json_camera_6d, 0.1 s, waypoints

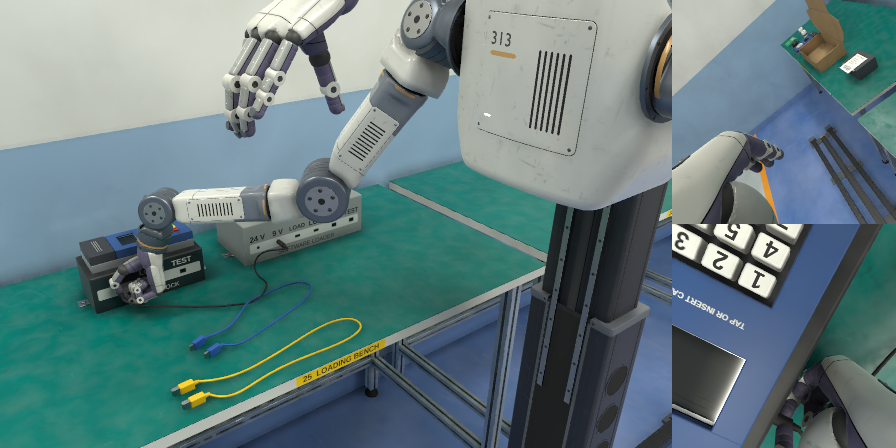R -445 150 1191, -79 61 -4, 48 65 59, 0, tips 16 36 106, 19 56 108, 6 45 63, -10 43 56, -22 41 51. L -49 -115 598, 1 90 43, 82 -25 51, 96, tips 15 12 123, 21 -106 124, 4 -106 125, -13 -107 122, -28 -104 102. Base. Camera 677, -1 -90 -43
{"right": {"position": [-0.445, 0.150, 1.191], "rotation": [-0.388, -0.451, 0.804, 0.476, 0.649, 0.593], "gripper": 0.000, "thumb": [0.016, 0.036, 0.106], "index": [0.019, 0.056, 0.108], "middle": [0.006, 0.045, 0.063], "ring": [-0.010, 0.043, 0.056], "little": [-0.022, 0.041, 0.051]}, "left": {"position": [-0.049, -0.115, 0.598], "rotation": [-0.566, -0.350, 0.746, 0.824, -0.249, 0.509], "gripper": 0.096, "thumb": [0.015, 0.012, 0.123], "index": [0.021, -0.106, 0.124], "middle": [0.004, -0.106, 0.125], "ring": [-0.013, -0.107, 0.122], "little": [-0.028, -0.104, 0.102]}, "base": [0.000, 0.000, 0.000]}

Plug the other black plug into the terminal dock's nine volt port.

{"right": {"position": [-0.450, 0.146, 1.196], "rotation": [-0.378, -0.454, 0.807, 0.476, 0.652, 0.590], "gripper": 0.000, "thumb": [0.020, 0.056, 0.093], "index": [0.023, 0.035, 0.093], "middle": [0.006, 0.045, 0.062], "ring": [-0.010, 0.042, 0.056], "little": [-0.021, 0.041, 0.051]}, "left": {"position": [-0.050, -0.115, 0.600], "rotation": [-0.566, -0.348, 0.747, 0.824, -0.249, 0.509], "gripper": 0.096, "thumb": [0.015, 0.012, 0.123], "index": [0.021, -0.106, 0.124], "middle": [0.004, -0.106, 0.125], "ring": [-0.013, -0.107, 0.122], "little": [-0.028, -0.104, 0.102]}, "base": [0.000, 0.000, 0.000]}
